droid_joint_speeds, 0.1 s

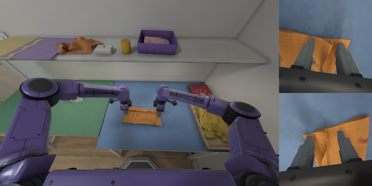R joints 77 40 85 97 -64 -98 3, 466 -142 26, -14 2 -99, -98 9 15, 46. L joints 102 25 54 96 -62 -69 -11, 488 99 26, 0 0 -100, 100 -9 0, 43. Torso joints 709. Base. Head 0 50. Camera 127 0 660, 64 0 -77, 0 -100 0

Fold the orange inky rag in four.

[0.00, 0.00, 0.00, 0.00, 0.00, 0.00, 0.00, 0.51, -0.01, -0.01, 0.00, -0.01, -0.01, 0.01, 0.00, 0.51, 0.000, 0.000, 0.000, 0.00, 0.00, 0.00]
